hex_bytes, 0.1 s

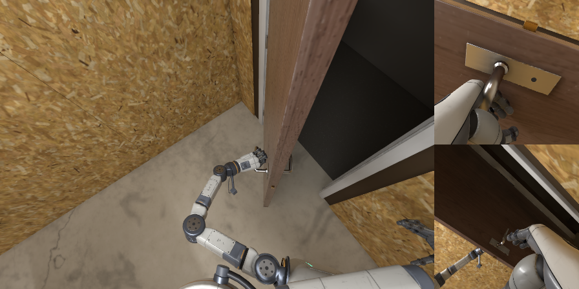R 467 852 -38, -100 5 4, 5 4 100, 96, tips 15 -12 123, 21 106 124, 4 106 125, -13 107 122, -28 104 102. L 29 1028 322, 43 70 57, -87 49 6, 20, tips 15 -29 124, 21 -64 126, 4 -64 125, -12 -65 122, -28 -65 109. Camera 2007, -16 92 36, 99 17 0

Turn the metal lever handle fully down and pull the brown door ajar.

80080080080080080000080080080080080080080080080080080080080080080079E8DC7B27E37DB878CB38008008008008008008008008008008008007FE7ED801
